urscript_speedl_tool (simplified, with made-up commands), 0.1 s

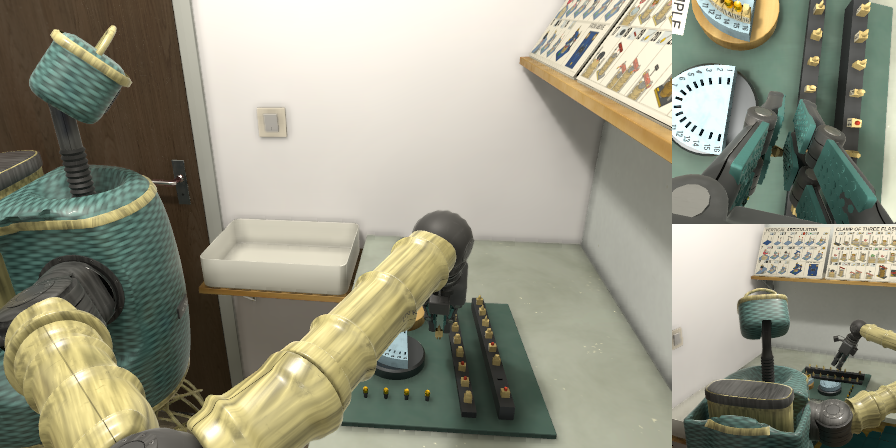R 171 515 741, 12 88 45, 97 -1 -25, 11. Base. Camera 646, -1 40 91, 100 4 0

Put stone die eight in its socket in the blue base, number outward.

speedl(in_tool([0.028, -0.236, 0.025, -0.13, 0.06, 0.20]), a=5)
rq_move(255)
set_base([0.000, 0.000, 0.00])
